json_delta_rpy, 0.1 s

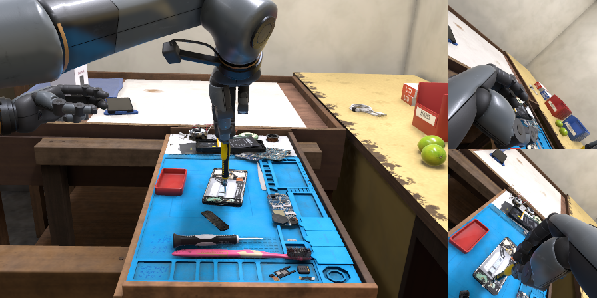R 720 -155 134, 6 5 -100, 36 93 7, 4, tips 17 35 123, 24 55 125, 6 56 124, -14 43 56. L 540 26 150, 89 -45 -6, -46 -89 -5, 42, tips 17 -17 124, 26 -76 124, 6 -75 124, -13 -41 66. Camera 451 -746 353, 39 85 -36, 91 -40 3

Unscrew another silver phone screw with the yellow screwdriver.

{"right": {"position": {"x": -0.4, "y": -0.2, "z": 0.1}, "rotation": {"roll": 0.1, "pitch": -0.3, "yaw": -9.5}, "grip": 0.00, "thumb": {"thumb_x": -0.4, "thumb_y": 1.8, "thumb_z": -1.0}, "middle": {"middle_x": 0.0, "middle_y": -1.1, "middle_z": 0.0}}, "left": {"position": {"x": 0.0, "y": -0.3, "z": 0.0}}}
